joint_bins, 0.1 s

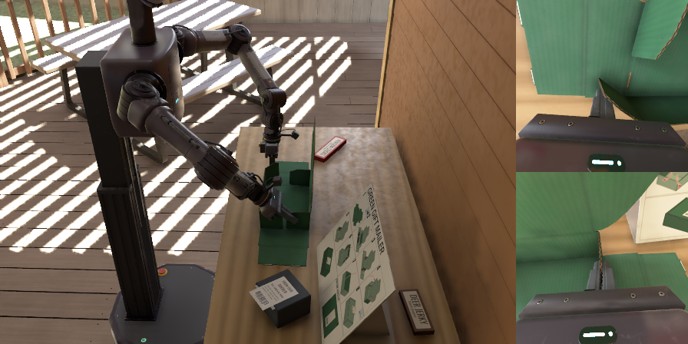R joints 70 38 -128 103 9 -62 113, 507 -139 850, 76 -3 -64, -4 -100 0, 3. L joints 78 45 -114 97 -50 -6 137, 428 173 834, 0 -18 -98, -4 -98 18, 0. Torso joints 821. Base. Camera 468 -1478 1950, -5 83 -56, 100 4 -2

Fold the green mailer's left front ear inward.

128 128 128 128 128 128 128 11 127 121 130 123 126 129 130 1 128 128 128 128
